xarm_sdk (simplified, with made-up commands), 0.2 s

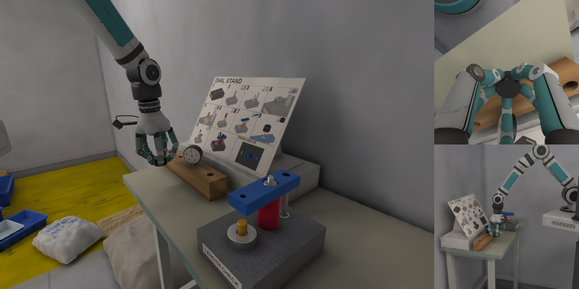R 471 297 88, 5 3 -100, 90 43 6, 35, tips 0 -20 146, 22 -7 146, 16 23 147, -16 23 146, -22 -7 147. Camera 470 -358 342, 26 91 -32, 96 -29 -2
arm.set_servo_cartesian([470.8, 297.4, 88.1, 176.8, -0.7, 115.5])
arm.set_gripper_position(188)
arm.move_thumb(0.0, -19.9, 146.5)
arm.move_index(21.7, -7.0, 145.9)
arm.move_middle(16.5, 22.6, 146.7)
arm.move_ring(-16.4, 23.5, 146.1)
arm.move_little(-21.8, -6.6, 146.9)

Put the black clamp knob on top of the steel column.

arm.set_servo_cartesian([482.5, 277.1, 120.8, 172.5, 0.7, 127.5])
arm.set_gripper_position(110)
arm.move_thumb(0.0, -6.2, 139.2)
arm.move_index(5.5, -1.2, 136.9)
arm.move_middle(4.5, 5.3, 136.9)
arm.move_ring(-5.7, 8.1, 137.7)
arm.move_little(-2.4, -1.0, 136.3)
